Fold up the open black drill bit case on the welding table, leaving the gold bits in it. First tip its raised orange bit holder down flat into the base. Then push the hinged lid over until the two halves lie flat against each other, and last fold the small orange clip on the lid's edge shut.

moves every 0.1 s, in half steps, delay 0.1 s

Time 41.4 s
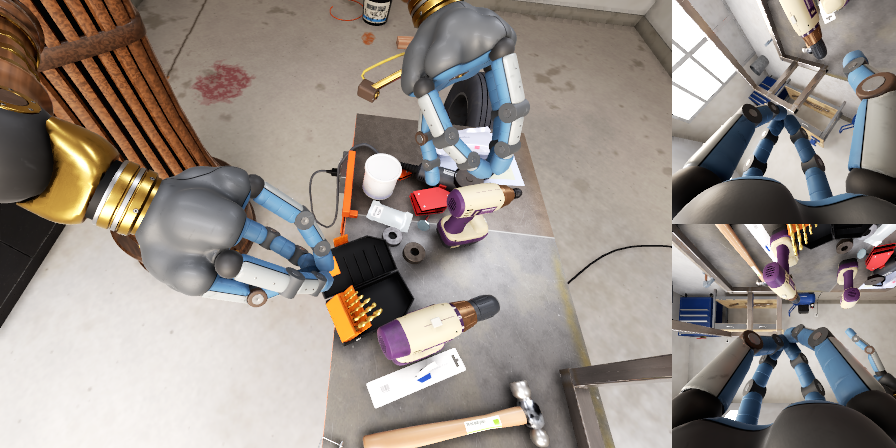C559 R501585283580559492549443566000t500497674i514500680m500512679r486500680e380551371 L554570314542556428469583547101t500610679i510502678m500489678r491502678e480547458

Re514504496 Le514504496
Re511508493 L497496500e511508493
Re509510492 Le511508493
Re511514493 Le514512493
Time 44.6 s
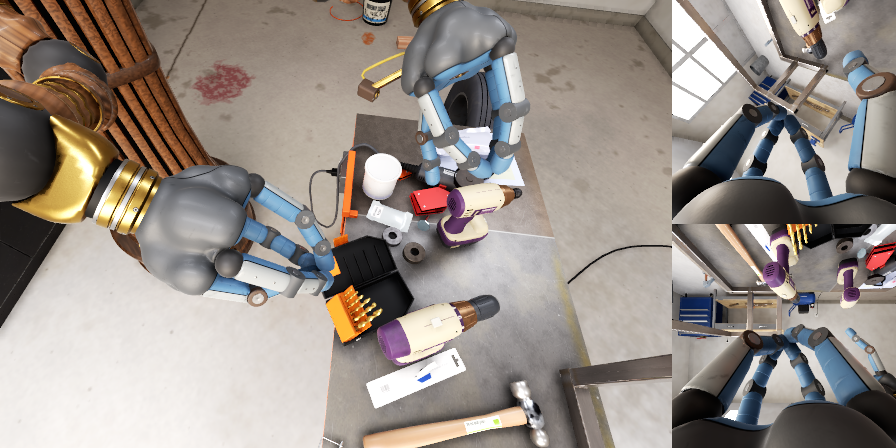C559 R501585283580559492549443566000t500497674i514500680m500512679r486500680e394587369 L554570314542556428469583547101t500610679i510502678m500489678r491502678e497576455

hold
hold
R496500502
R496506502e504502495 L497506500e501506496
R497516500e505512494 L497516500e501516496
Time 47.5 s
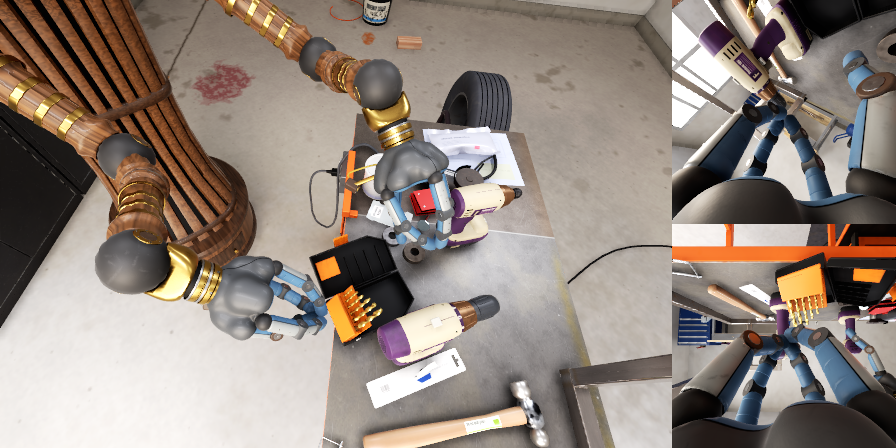C559 R501637283580559492549443566000t500497674i514500680m500512679r486500680e393638369 L554622314542556428469583547101t500610679i510502678m500489678r491502678e497628455

R497506500
hold
hold
hold
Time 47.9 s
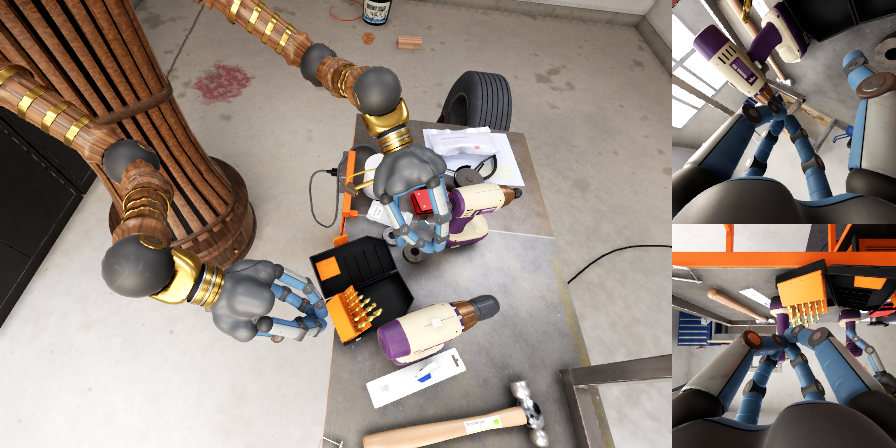C559 R501639283581559492549443566000t500497674i514500680m500512679r486500680e394641369 L554624314542556428469583547101t500610679i510502678m500489678r491502678e498630454

L497500500
R497500500 L497502500
R502502504 L506512492
R509504508502500501500 L521528481500502500500
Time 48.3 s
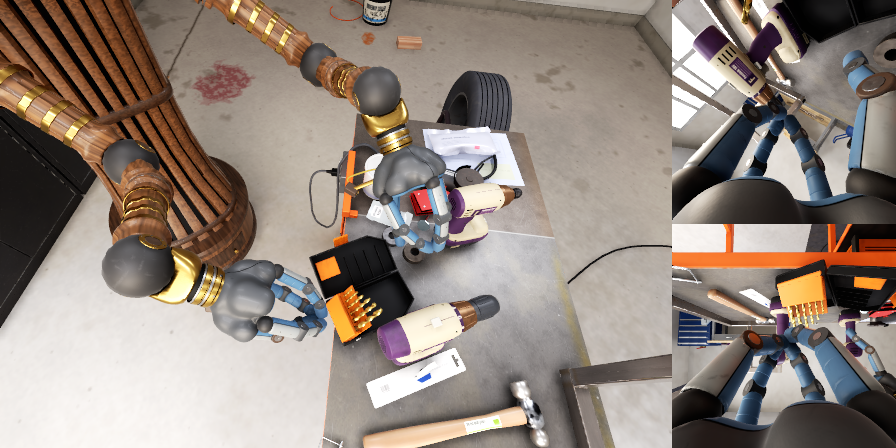C559 R501640283580559492549443566000t500497674i514500680m500512679r486500680e394642369 L554625314542556428469583547101t500610679i510502678m500489678r491502678e497630454

R520510511 L534546468
R530514514500500503500 L540560458500502500500
R536518519 L533564454
R539518522499500502500 L520558457498502499500e494496464
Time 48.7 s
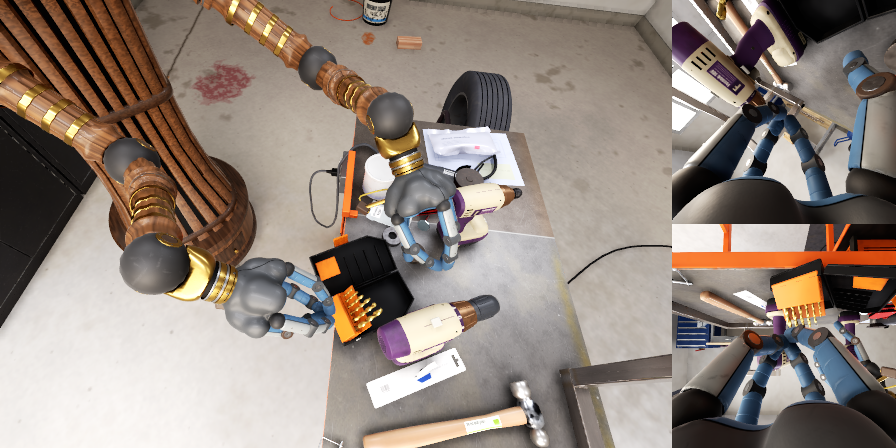C559 R506642285579560492549443566000t500497674i514500680m500512679r486500680e395640369 L562635307540556428469583547101t500610679i510502678m500489678r491502678e497630449

R539518522499500502500 L509546464e496496468
R538518523500500503500 L504536470
R532516518 L492526478
R525514513 L482514485
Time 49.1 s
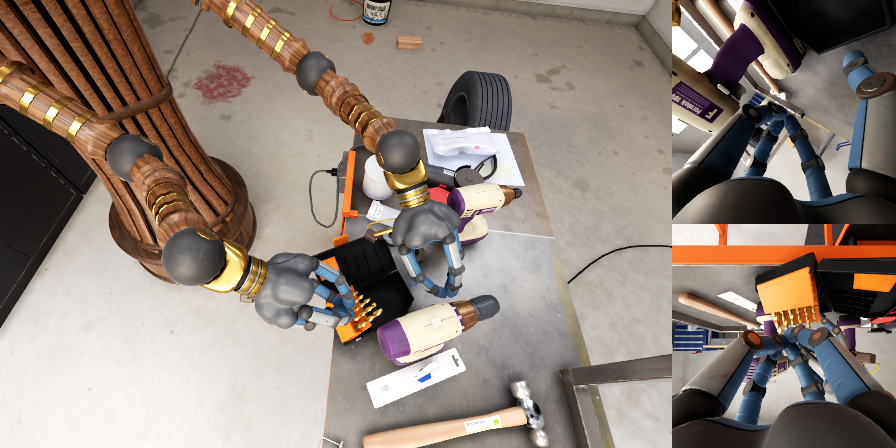C559 R515647290578562492551444566000t500497674i514500680m500512679r486500680e397639371 L566646299540556427470583547101t500610679i510502678m500489678r491502678e495630443

R521512512 L484504492
R523512513e512486502
R525512513499500502500
R532518518499500504500
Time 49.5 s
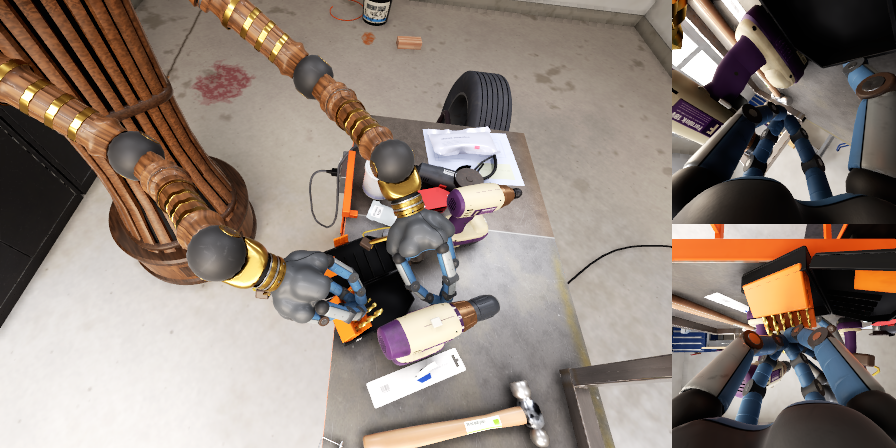C559 R521650292578562492551444566000t500497675i513499680m500512679r486500680e398637371 L564648297540556427470583547101t500610679i510502678m500489678r491502678e494631441

R536524519502500510500i489502494
R536526519503500515500i485504492 L491500495
R534528518503500518500i484505491
R532532518502500520500i488503494
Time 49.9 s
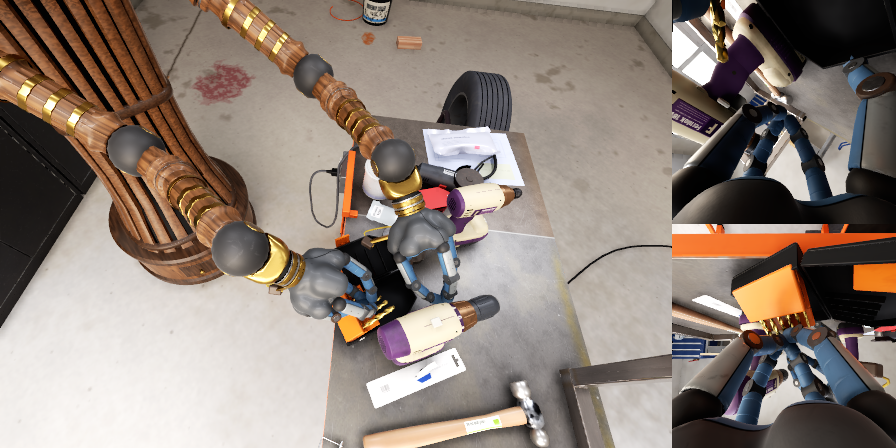C559 R527653294574567492555448565000t500497675i513499679m500512679r486499680e402631370 L564648297540556427472583548101t500610679i510502678m500489678r491502678e494631442

R526534516502498523500i491501496
R521538515503500521500i492501496 L493498496
R517544514503500518500i493501496
R513550513502500517500
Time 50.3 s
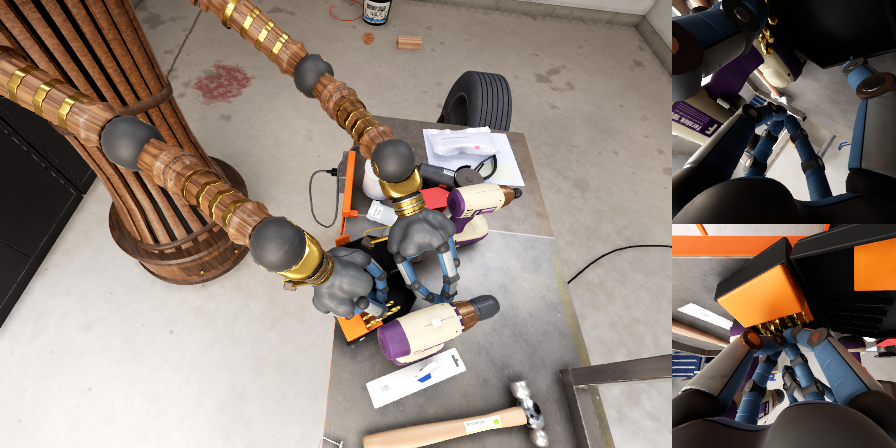C559 R533659297563578494562455565000t500497674i512499679m500512679r486500680e407619364 L564648297540556427472583548101t500610679i510502678m500489678r491502678e494630442

R505550512501500511500
R500548510
R496542507
R494540508i490498495
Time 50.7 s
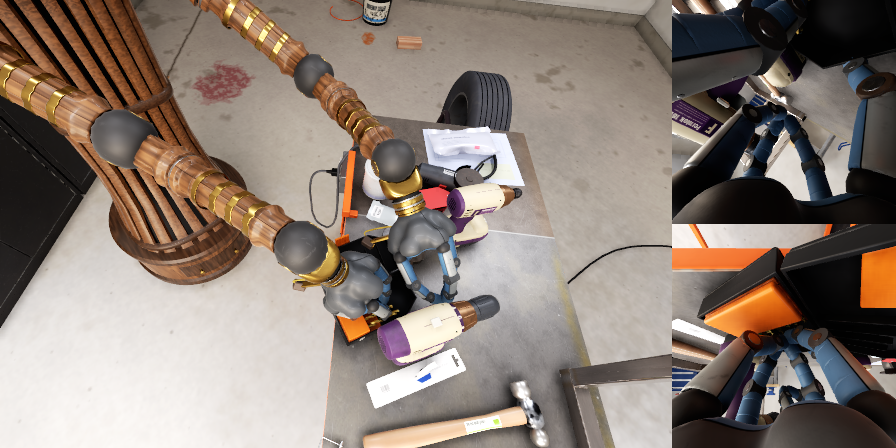C559 R535667298556582494565460564000t500498674i512501679m500513680r486500680e408613359 L564648297540556427472583548101t500610679i510502678m500489678r491502678e494631442

Ri487495494
R492538509i487492494
Ri486488493
Ri484488491
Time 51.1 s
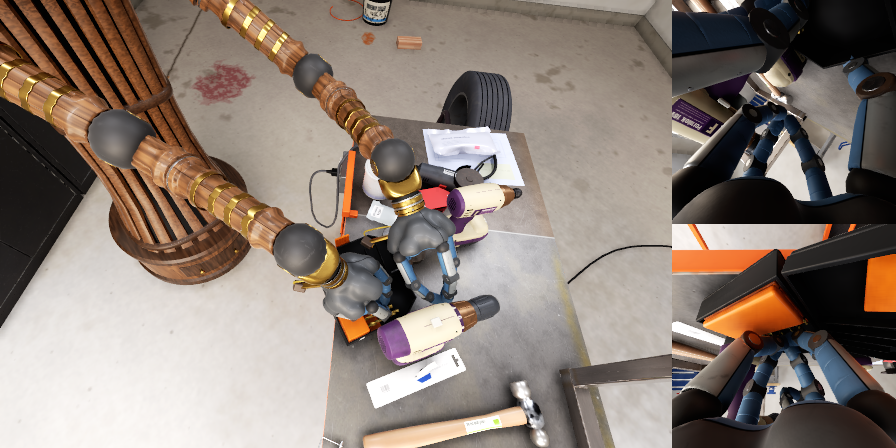C559 R535667297557582494565459564000t500498674i510504679m499514680r486500680e408612359 L564648297540555427472583548101t500610679i510502678m500489678r491502678e494631442

Ri483488489
R493536512 L491500498
R490534518 L490500502
R487530525 L488498508
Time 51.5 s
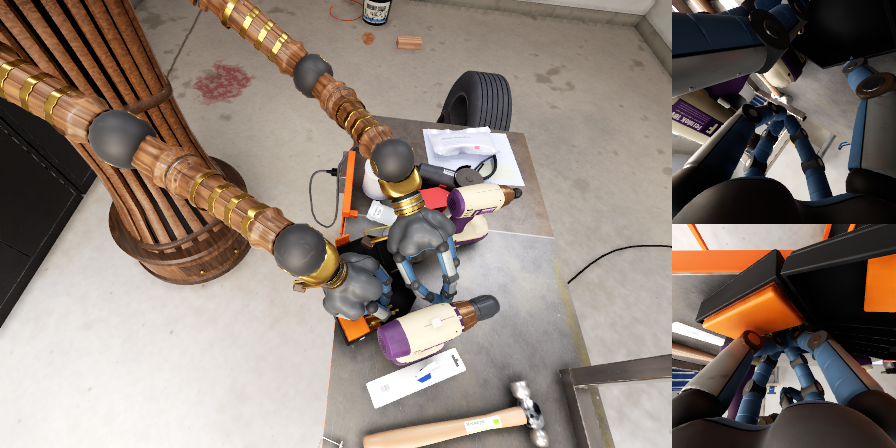C559 R535667297557582494565459564000t500498674i510504678m498514680r486500680e408612359 L564648297540556427472583548100t500609679i510502678m500489678r491502678e494631442

R482524534i490492494 L484498516
R482518537i493495496 L483498520
R487508528i494496497 L488496521
R490494518i494497497e504500511 L495490519
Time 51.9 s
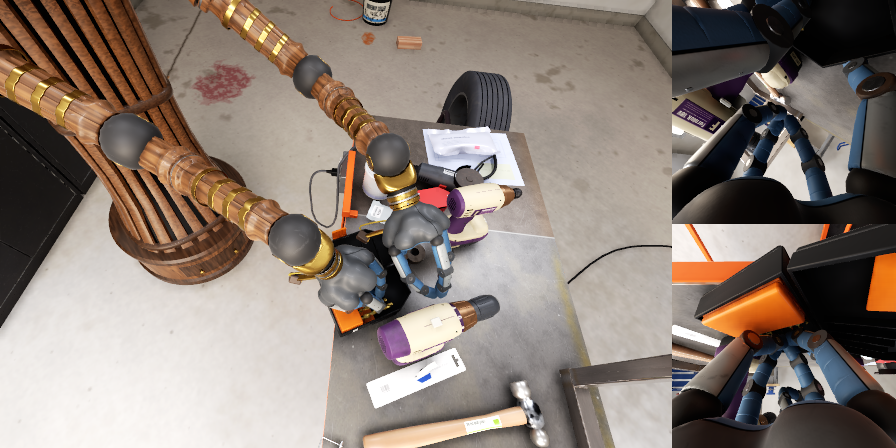C559 R533667302557582494565460564000t500497674i511503679m499513680r486500680e407619364 L562648301540556427471583548101t500610679i510502678m500489678r491502678e494633445

R491472505e506488505 L503476521
R487452494e507484498 L504460529
R476450485500498497500i492498495 L486440543499498502500
R467460480499496494500 L470430555497496503500e507502539
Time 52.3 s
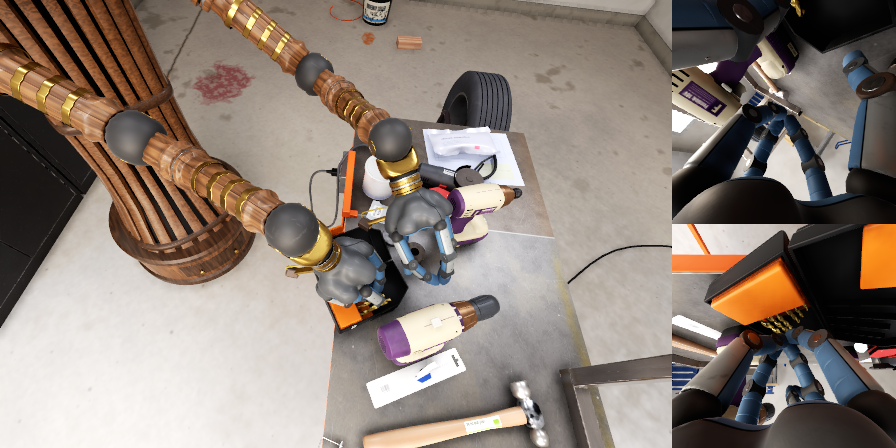C559 R531660302556583495565460565000t500496675i513502680m499512679r486499680e408619367 L562642307540556427470583547101t500610679i510502678m500489678r491502678e494634449

R458468473499492492500 L458432564495496503500e503508547
R447470464499488489500 L451442569495494506500
R435472456500486484500 L443462569494490508500
R432472454501486483500 L437480567491482511500
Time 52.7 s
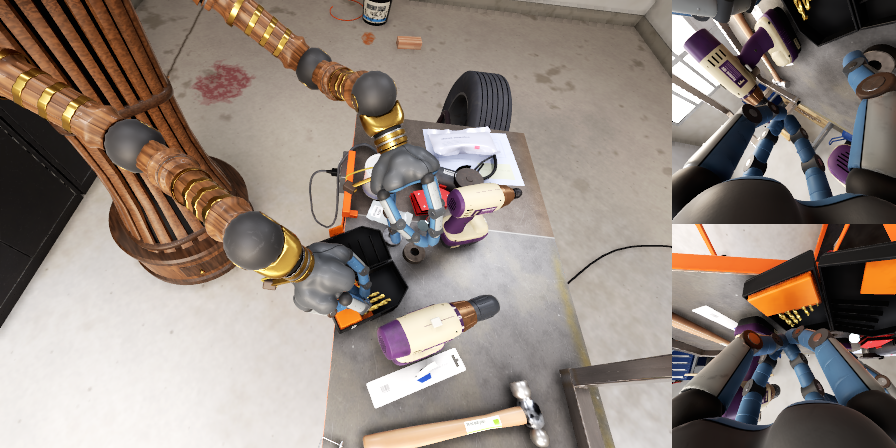C559 R521653296563578498557456569000t500496675i513502680m499512679r486499680e404625367 L553628321542554427465584542101t500610679i510502678m500489678r491502678e494637459

R436478458501486483500 L434492565491474514500e458554522
R444482461501486486500 L430496559490470515500e456552513
R450484466502488488500 L427498551489468514500e450554500
R455486470502490488500 L425502544489470514500e448550491
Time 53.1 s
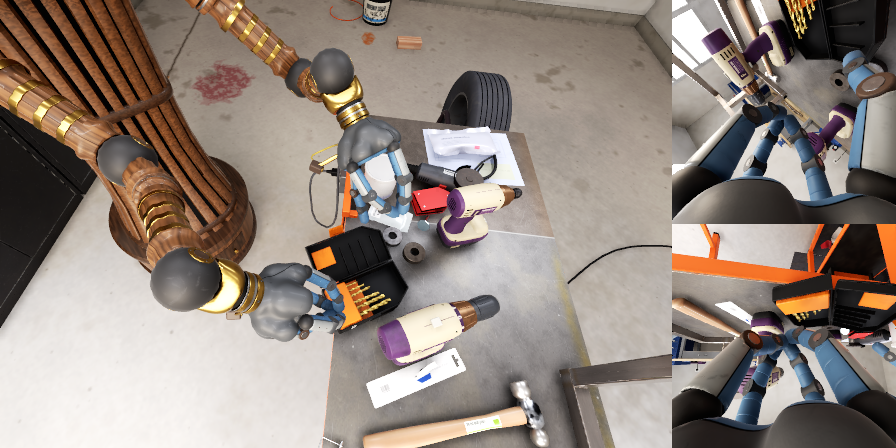C559 R508648287571570505544450574000t500496675i513502680m499512679r486499680e399632362 L539626335550553432450582527101t500610679i510502678m500489678r491502678e485649465

R459488474502490488500 L422504532491476514500
R467492480502492491500 L420514515491482511500
R482496488501496496500 L420536499494488508500
R494498498 L427550491496492507500
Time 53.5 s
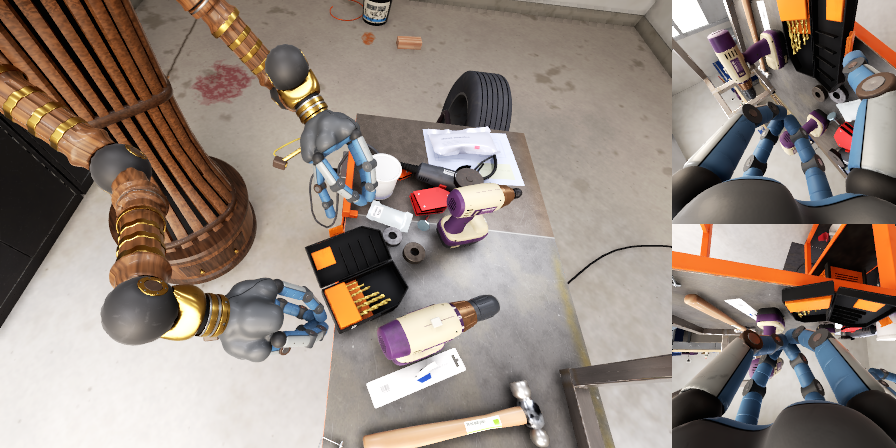C559 R501646282576565511536446576000t500496675i513502680m499512679r486499680e396634358 L522629341556552436440579511101t500610679i510502678m500489678r491502678e473660464

L444550490496494505500e447534495
L461540491497496503500
L480520496
L491504498
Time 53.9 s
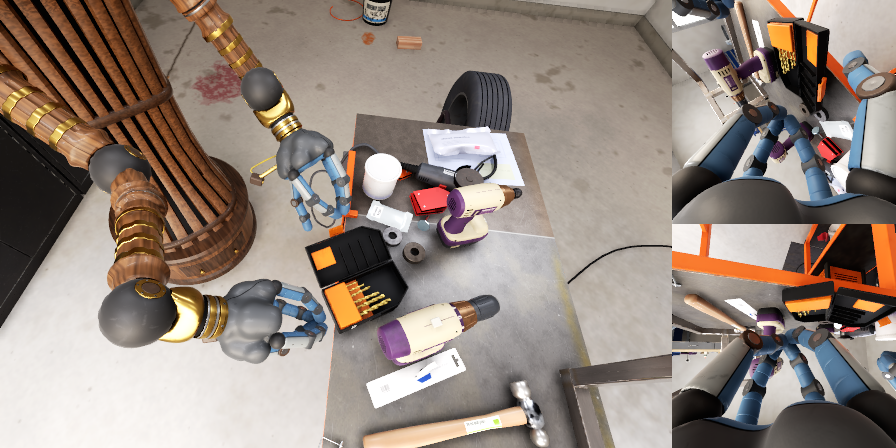C559 R501646282576565511535446576000t500496675i513502680m499512679r486499680e395634358 L512639339557553437436577507101t500610679i510502678m500489678r491502678e461668462

hold
hold
Rt500488502
Rt500488501
Rt500488501
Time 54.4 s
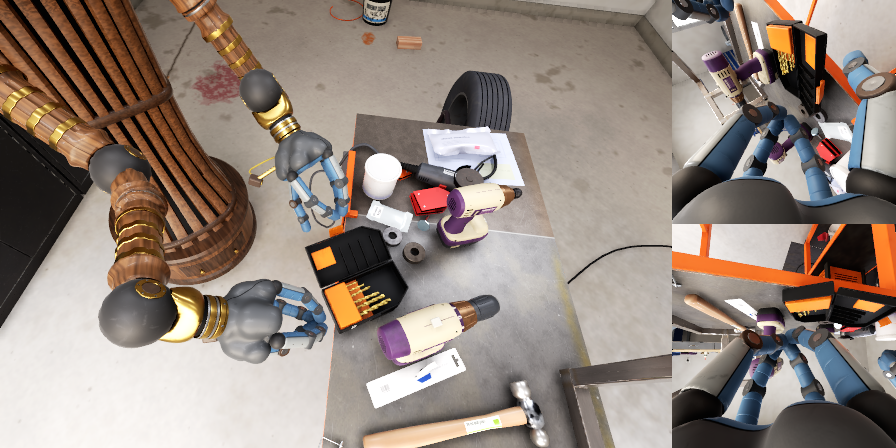C559 R501646282576565511535446576000t500495675i513502680m499512679r486499680e395634358 L511639339557553437436577507101t500610679i510502678m500489678r491502678e460668462

Rt500486502
Rt500484503
Rt500482503i494501497
Rt500480504
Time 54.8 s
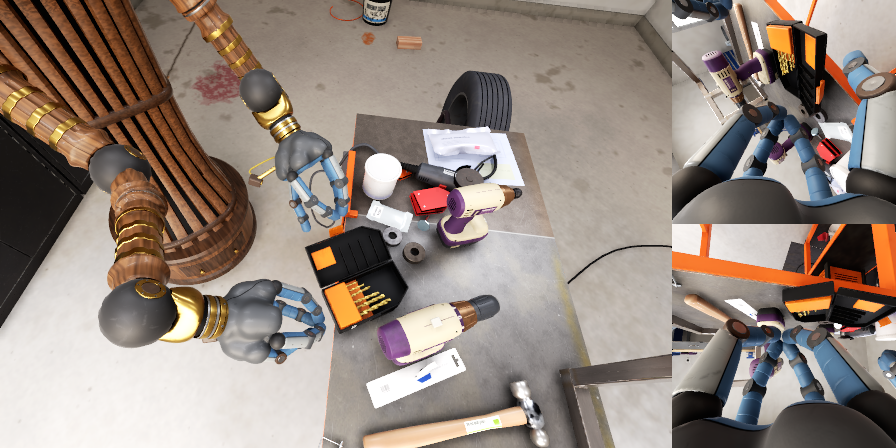C559 R501646282576565511535446576012t500478676i511499679m499509678r488498679e395634358 L511639339557553437436577507101t500610679i510502678m500489678r491502678e460668462

Rt500479503
Rt500478502
Rt500478501
Rt500478500
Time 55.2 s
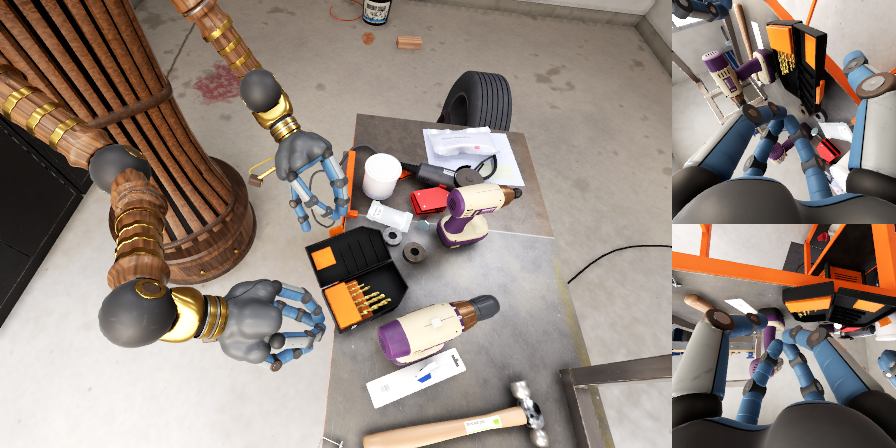C559 R501646282576565511535446576038t500452681i511498678m500509678r489498679e395634358 L511639339557553437436577507101t500610679i510502678m500489678r491502678e460668462

Rt500478498
Rt500482498 L498502499
R496496499501500498500 L505522494
R497494497503498497500 L513542485500498500500
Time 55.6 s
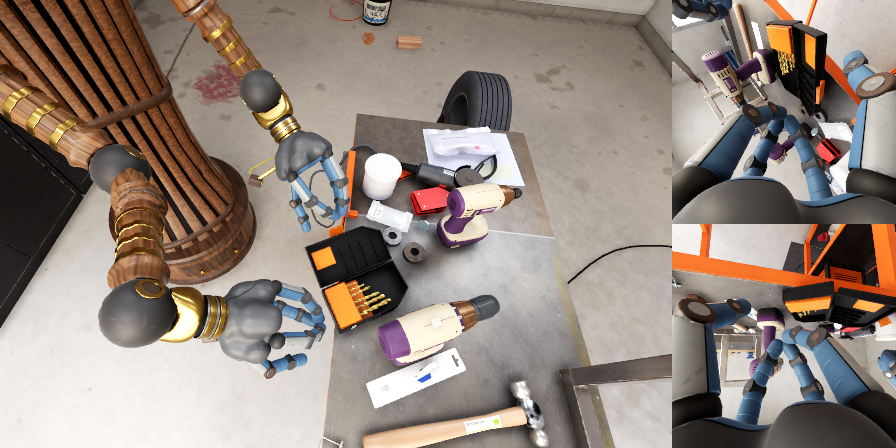C559 R501646282576565511535446576066t500425680i511498678m500509678r489498679e395634358 L512639339557553437436577507101t500610679i510502678m500489678r491502678e460668462

R498492496503496497500 L517536473
R498492493504496495500 L518516466
R498490493505496494500 L520492467499498502500e538474479
R498486493507494495500 L520476470496496505500e547468474
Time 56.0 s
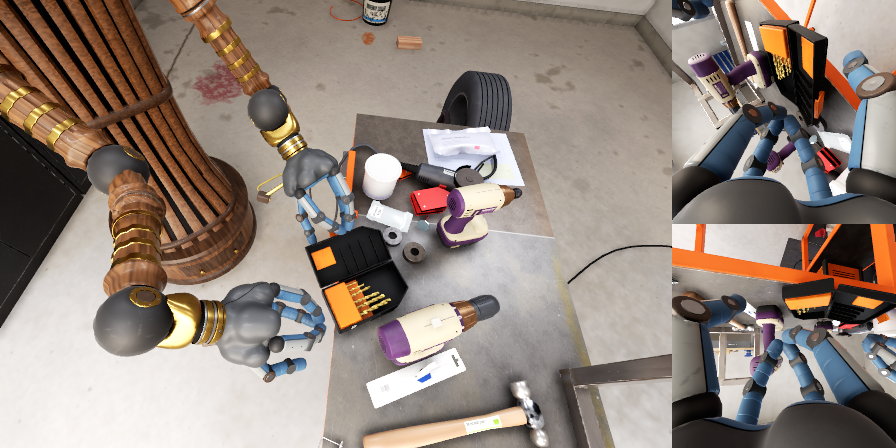C559 R501645281577563514532443576070t500420679i511498678m500509678r489498679e395633356 L516646334557553438436577507101t500610679i510502678m500489678r491502678e459669461

R498486493507494495500 L523458478494492508500e547464469
R498490493504494495500 L525450482493490512500e546462466
R499490494504496495500 L528450482493490512500
R500492497504496498500 L529456480494490511500
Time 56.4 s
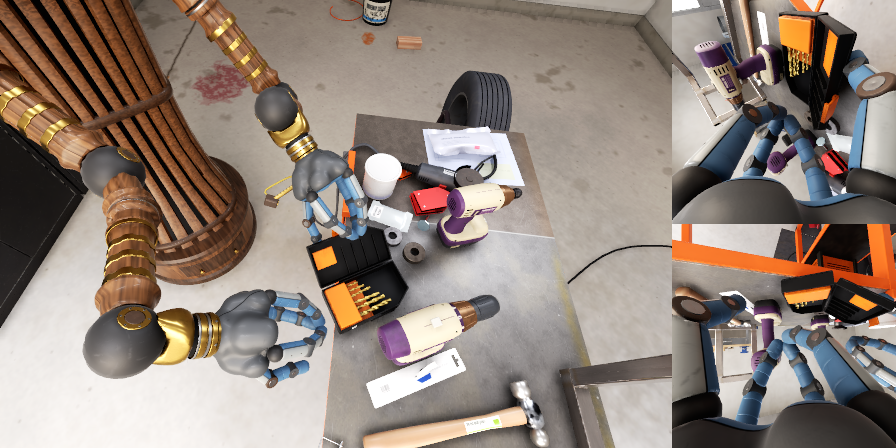C559 R501642279578559520527439575070t500420679i511498678m500509678r489498679e396630352 L521639328557555439431572500102t500610679i510502678m500489678r491502678e469661454

L530462473492490509500
R497498500501500498500 L532470464491490511500
R499498502 L535484461491490511500
R500498500 L533496463492488509500e518472468
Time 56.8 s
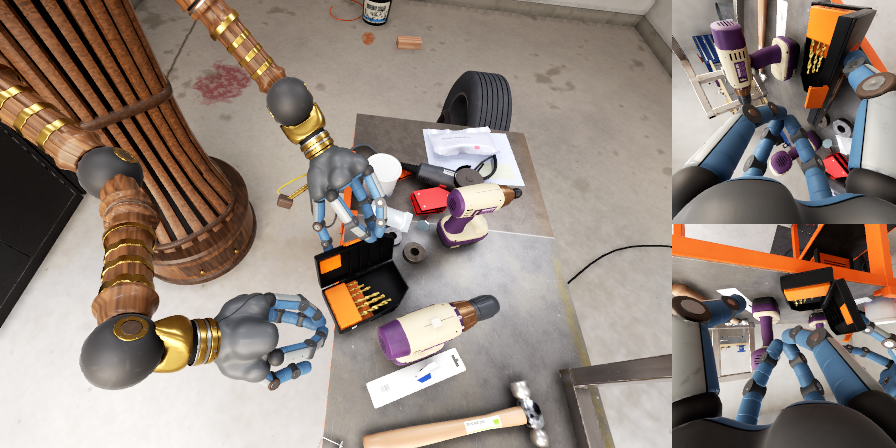C559 R502642279579558523525437574070t500420679i511498678m500509678r489498679e396628351 L529631322557557440425566491102t500610679i510502678m500489678r491502678e477653446

L532508467492488509500
R497498500 L529518472491490508500
R497498503 L523526478491490508500
L518532484491490508500
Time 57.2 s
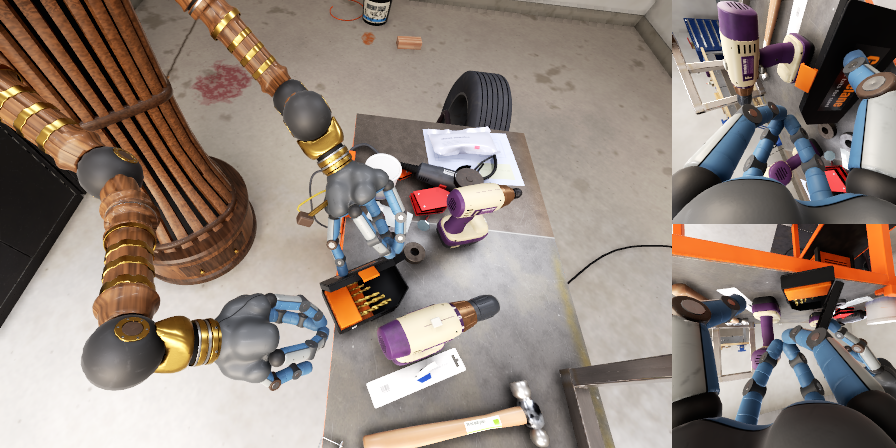C559 R502642279579557522525437574070t500420679i511498678m500509678r489498679e396628351 L537633314557558442421559481102t500610679i510502678m500489678r491502678e479649440

R499500502 L518536491489490507500
L515540494489490507500
R499500502e505490497 L513542497491490508500
R500498503 L510540503491490508500
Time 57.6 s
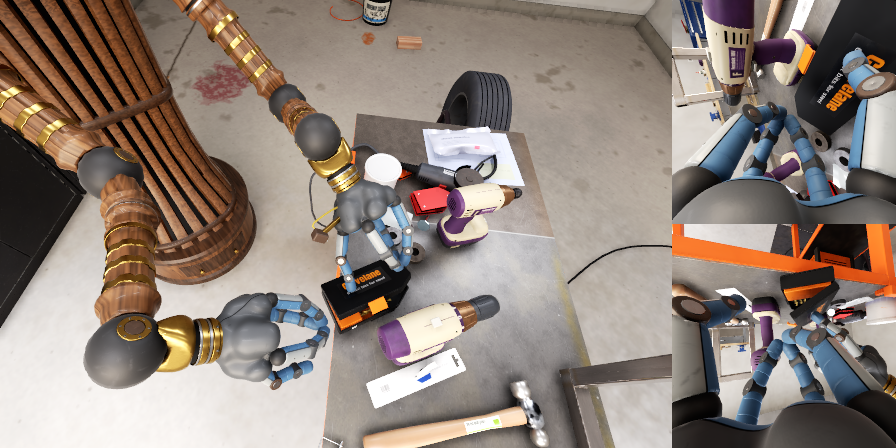C559 R503642279579557523525437574070t500420679i511498678m500509678r489498679e396628351 L542642311558558442419551470101t500610679i510502678m500489678r491502678e475652439

R509500508 L505530512491490508500
R520502514 L501514521492490506500e490514512
R535506521 L494498542493492505500
R545508527 L486492561495494506500
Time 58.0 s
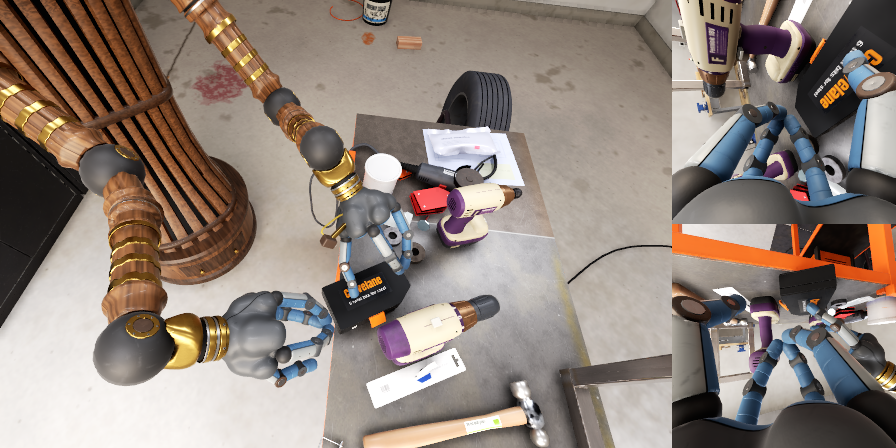C559 R505643281579557523525437573070t500420679i511498678m500509678r489498679e397627352 L544648314559557443419544461101t500610679i510502678m500489678r491502678e471656441

R553508533 L483502571495496506500
R557510534 L483518571496496505500
R554512532 L490532546
R548508530 L499538514e480516517
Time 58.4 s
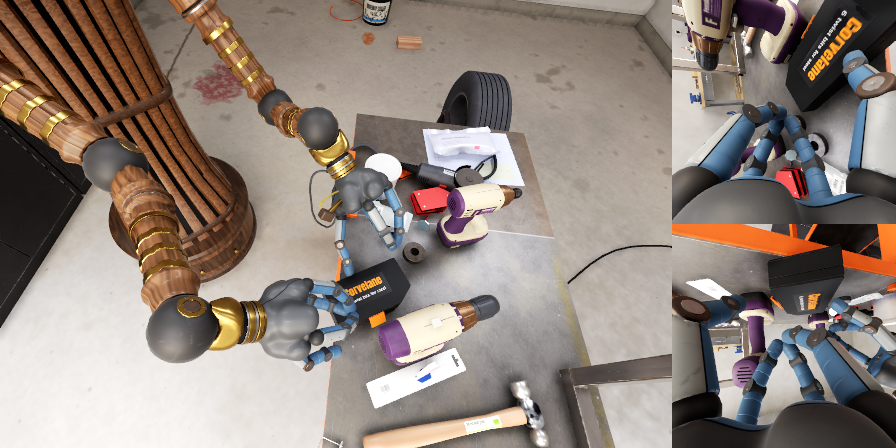C559 R518645288578558523525437574070t500420679i511498678m500509678r489498679e400624353 L541650328558558443419538456101t500610679i510502678m500489678r491502678e463664450

R536506522 L500538500e490508510
R521504515 L502534501e489508507
R509500508 L497518500
hold
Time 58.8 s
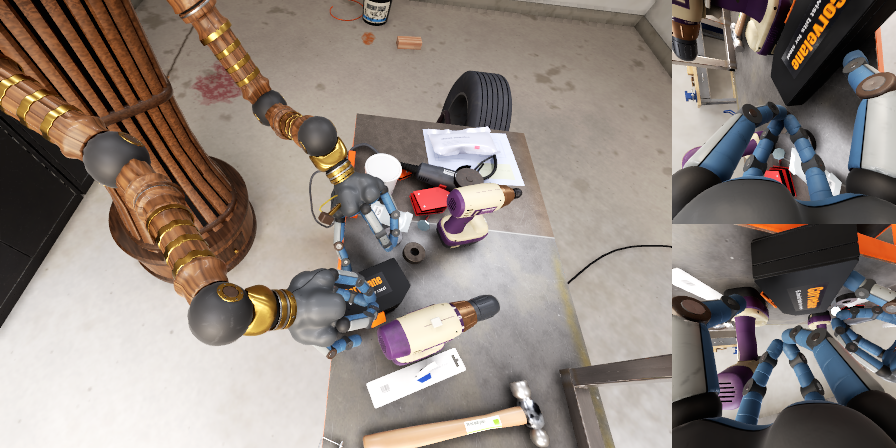C559 R526647292579558523525437574070t500420679i511498678m500509678r489498679e402621354 L541659330558558443419538456101t500610679i510502678m500489678r491502678e459668452

hold
hold
R508500506 L498498499
R521502512 L500496497
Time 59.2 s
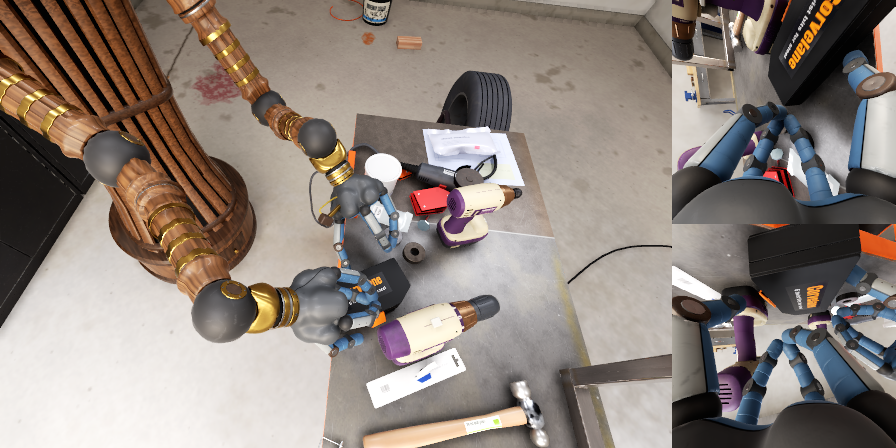C559 R527647293579557523525437574070t500420679i511498678m500509678r489498679e402621354 L541659330558558443419538456101t500610679i510502678m500489678r491502678e459668453

R530506520 L501496498
R533512522 L501496498
R527518520 L500498497
R517520514 L499498494
